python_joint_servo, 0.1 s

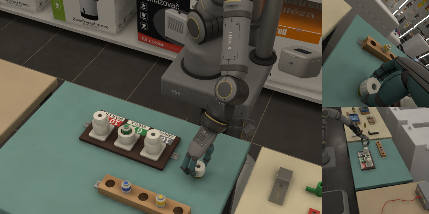R joints -57 19 -30 117 -43 30 89, 470 145 880, 0 0 -100, 91 -40 0, 29, tips 13 16 105, 18 58 105, 4 58 105. Torso joints 499. Base. Camera 1153 365 1775, -65 -31 -69, -43 90 0
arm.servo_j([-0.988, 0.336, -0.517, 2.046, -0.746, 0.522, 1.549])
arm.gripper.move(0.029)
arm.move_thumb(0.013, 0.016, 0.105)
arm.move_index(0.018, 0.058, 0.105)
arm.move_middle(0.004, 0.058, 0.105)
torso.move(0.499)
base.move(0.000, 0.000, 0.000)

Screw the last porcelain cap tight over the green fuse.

arm.gripper.move(0.012)
arm.move_thumb(0.015, 0.040, 0.098)
arm.move_index(0.017, 0.046, 0.102)
arm.move_middle(0.004, 0.053, 0.103)
